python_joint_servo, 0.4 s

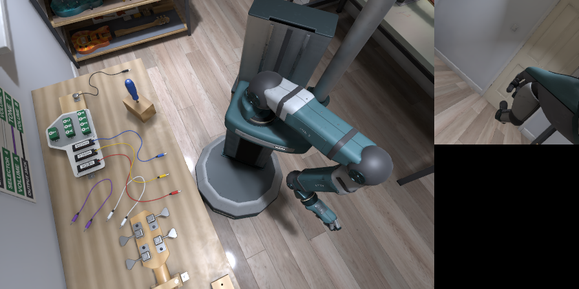R joints -60 75 125 -88 5, 269 403 690, 20 47 -86, 49 71 51, 14, tips 17 27 107, 17 67 108, 6 43 74. Torso joints 620. Base. Camera 562 6 1712, -41 -12 -90, -35 94 3
arm.servo_j([-1.052, 1.307, 2.186, -1.531, 0.092])
arm.gripper.move(0.014)
arm.move_thumb(0.017, 0.027, 0.107)
arm.move_index(0.017, 0.067, 0.108)
arm.move_middle(0.006, 0.043, 0.074)
torso.move(0.620)
base.move(0.000, 0.000, 0.000)

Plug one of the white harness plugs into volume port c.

arm.servo_j([-0.938, 1.059, 2.212, -1.277, 0.167])
arm.gripper.move(0.013)
base.move(0.000, 0.000, 0.001)
